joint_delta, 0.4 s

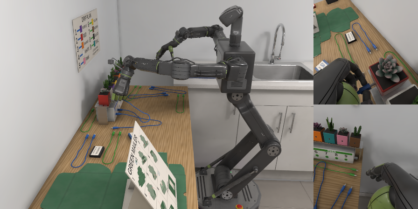R joints -2 99 14 127 -97 55 -111, 431 -300 198, 11 41 -91, 96 -27 0, 96, tips 15 -12 123, 21 106 124, 4 106 125, -13 107 122, -28 104 102. L joints 98 27 -101 59 68 -84 129, 684 263 126, 35 -22 -91, -8 -97 21, 2, tips 18 -34 106, 19 -58 108, 6 -45 62, -10 -43 56, -22 -41 51. Torso joints 432. Base. Camera 357 1709 764, 6 -91 -41, -100 -6 -1

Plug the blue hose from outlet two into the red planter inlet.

R500500500500501499499500t500500500i500500500 L498490503480499501490498t501495498i500505498m500500500r500500500l500500500 B500500500
